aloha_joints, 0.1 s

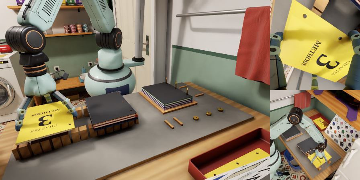R joints 44 28 105 8 41 -50, 328 -336 77, -2 0 -100, 100 1 -2, 142, tips 0 -86 143, 80 44 141, -81 45 140. Torso joints 256. Base. Camera 884 -243 363, -84 36 -40, 41 91 -4
[0.762, 0.488, 1.840, 0.138, 0.722, -0.869, 1.00, 0.000, -0.086, 0.143, 0.080, 0.044, 0.141, -0.081, 0.045, 0.140, 0.256, 0.000, 0.000, 0.000]

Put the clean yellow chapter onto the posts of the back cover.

[0.765, 0.459, 1.833, 0.134, 0.760, -0.865, 1.00, 0.000, -0.075, 0.147, 0.057, 0.035, 0.149, -0.059, 0.034, 0.149, 0.257, 0.000, 0.000, 0.000]
